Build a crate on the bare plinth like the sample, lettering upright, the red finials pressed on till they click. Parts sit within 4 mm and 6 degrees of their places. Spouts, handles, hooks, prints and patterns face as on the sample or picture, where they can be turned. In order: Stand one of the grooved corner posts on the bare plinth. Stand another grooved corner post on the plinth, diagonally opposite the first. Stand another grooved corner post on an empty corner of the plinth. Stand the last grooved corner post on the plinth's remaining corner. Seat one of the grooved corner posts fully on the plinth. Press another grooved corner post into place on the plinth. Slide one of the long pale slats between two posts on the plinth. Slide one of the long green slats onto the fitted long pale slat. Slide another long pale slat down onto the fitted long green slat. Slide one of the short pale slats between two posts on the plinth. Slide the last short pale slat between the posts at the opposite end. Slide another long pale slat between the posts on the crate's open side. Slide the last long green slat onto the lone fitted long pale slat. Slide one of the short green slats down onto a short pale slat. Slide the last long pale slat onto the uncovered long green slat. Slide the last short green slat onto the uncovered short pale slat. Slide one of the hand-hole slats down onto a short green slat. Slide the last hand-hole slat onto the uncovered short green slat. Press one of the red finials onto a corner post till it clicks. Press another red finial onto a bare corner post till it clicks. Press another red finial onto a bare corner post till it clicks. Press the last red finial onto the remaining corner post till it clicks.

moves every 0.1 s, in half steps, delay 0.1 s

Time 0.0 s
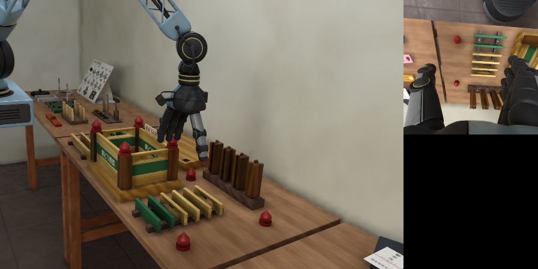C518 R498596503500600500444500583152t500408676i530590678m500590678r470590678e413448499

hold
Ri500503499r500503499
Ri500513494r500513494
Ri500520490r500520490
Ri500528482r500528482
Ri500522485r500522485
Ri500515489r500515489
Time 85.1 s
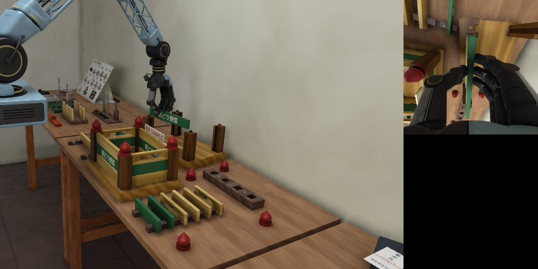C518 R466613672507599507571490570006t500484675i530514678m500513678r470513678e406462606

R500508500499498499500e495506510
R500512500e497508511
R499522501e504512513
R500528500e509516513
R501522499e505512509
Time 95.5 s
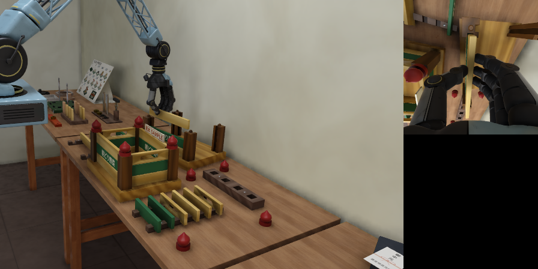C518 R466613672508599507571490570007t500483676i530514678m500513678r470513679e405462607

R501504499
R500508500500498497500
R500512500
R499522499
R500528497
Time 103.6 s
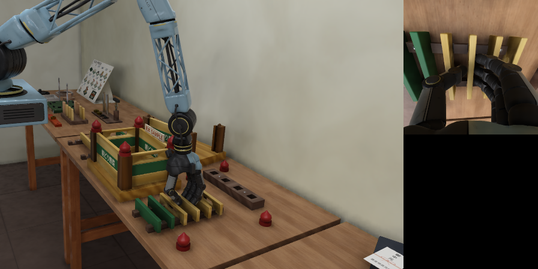C518 R500657536508600504583491555010t500481676i530516678m500515679r470516678e456479532

Rt500500499i500498500m500499499r500499500
Rt500510496i500495498m500494497r500496498
Rt500519491i500491496m500490495r500492496
Rt500526487i500488494m500486494r500488494
Rt500525488r500488495
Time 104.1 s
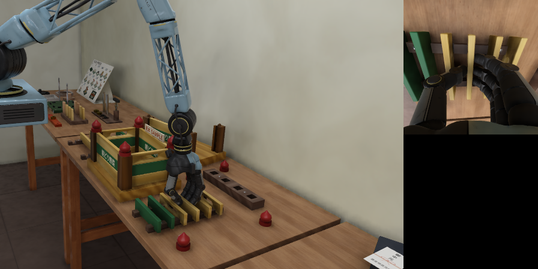C518 R500657536507600504583491555008t500483676i530513678m500514678r470514678e456479532

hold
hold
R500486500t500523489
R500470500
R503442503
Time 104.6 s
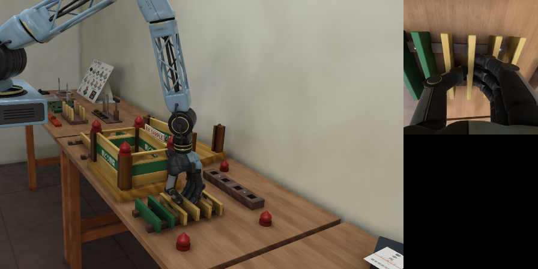C518 R500655536508600504583491555006t500484675i530513678m500513678r470514677e455478532

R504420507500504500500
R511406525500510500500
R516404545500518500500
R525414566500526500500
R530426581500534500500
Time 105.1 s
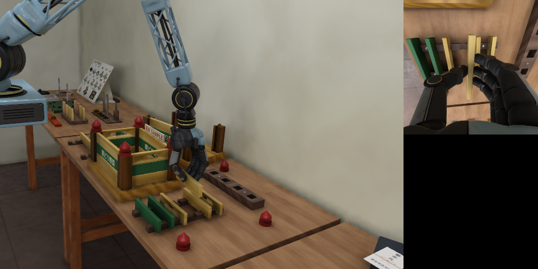C518 R503634542509600504588491547006t500484675i530513678m500513678r470514677e444464538

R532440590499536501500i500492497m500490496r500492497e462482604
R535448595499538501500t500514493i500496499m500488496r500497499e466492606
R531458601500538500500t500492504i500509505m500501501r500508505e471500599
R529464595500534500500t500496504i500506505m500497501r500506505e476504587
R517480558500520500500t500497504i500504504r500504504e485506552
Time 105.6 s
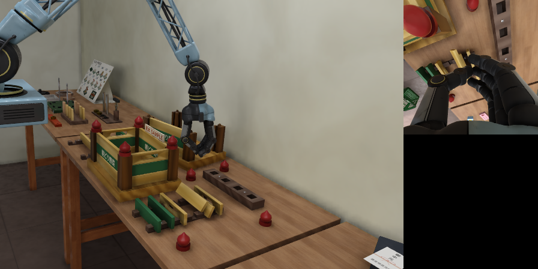C518 R511619566509600501598491516000t500492673i530505675m500512678r470506675e435459562

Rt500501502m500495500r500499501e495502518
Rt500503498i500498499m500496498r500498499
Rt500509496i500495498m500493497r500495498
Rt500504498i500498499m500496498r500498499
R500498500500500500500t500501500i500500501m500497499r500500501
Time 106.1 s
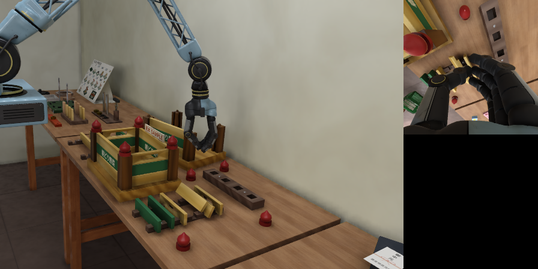C518 R513618571509600501599491510000t500492675i530504677m500511678r470505677e433460569

R500488497500508500500t500497500i500505501m500499499r500504501
R500476500500516497500t500491501i500511502m500505500r500511502
R497466503499532493500t500486501i500515501m500510500r500515501
R497458500499546490500m500510500
R496454501499558490500i500508500r500508500
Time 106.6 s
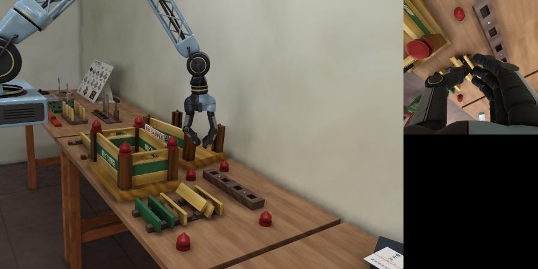C518 R513613570512599499599488494011t500482676i530516678m500517678r470516678e429457571

R496456498496566490500t500496500
R489472497493568490500
R482492495492568488500
R482516492491568490500
R486534494489568491500
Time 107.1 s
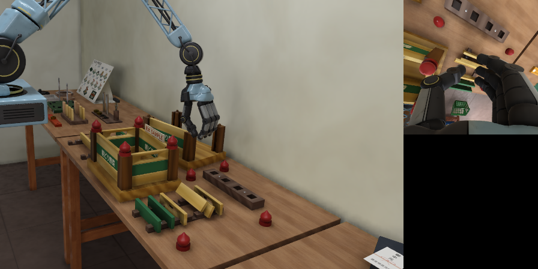C518 R510605569518598487578478441021t500477676i530521678m500521678r470521678e417456587

R490546495488568492500
R490548498488568492500
R492546497489568494500
R493546495488568495500
R495546494486568496500
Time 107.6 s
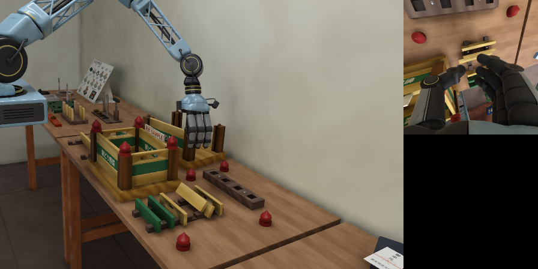C518 R507616568510595469529468410021t500477676i530521678m500521678r470521678e415475613

R493546495486566499500
R493546495487566501500
R495546494486568502500
R497548494487568504500e543604518
R497546494488568505500e551596503
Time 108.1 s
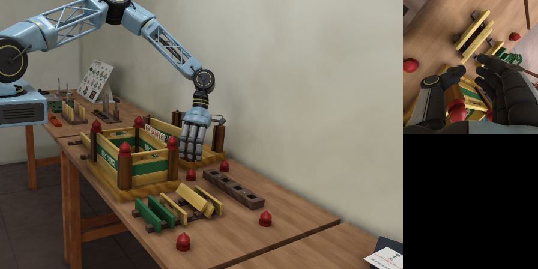C518 R505628567488590458474456414021t500477676i530521678m500521678r470521678e420502627

R496546493490568507500
R496544493491566508500
R496546493493560507500
R497546494495550507500
R496544496497534505500
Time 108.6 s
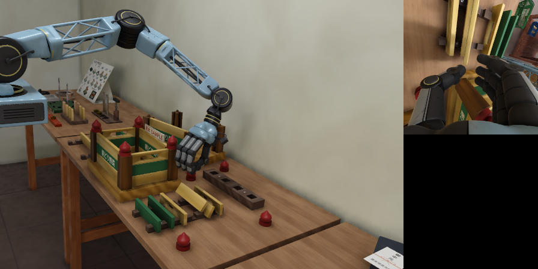C518 R504639566461585465435447445021t500477676i530521678m500521678r470521678e434523624

R497542497500518503500
R499534499500508500500
R499522499
R500510500
R500504500
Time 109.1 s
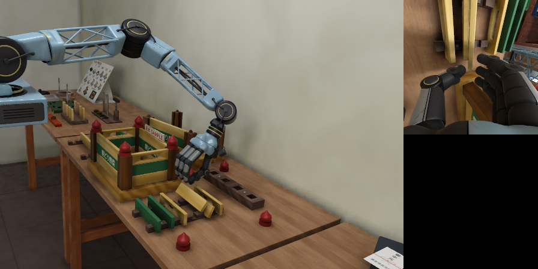C518 R503648565455584470430446454021t500477676i530521678m500521678r470521678e440532620

hold
hold
R495508497
R489518494501500499500
R485526492e495514507
R484528491
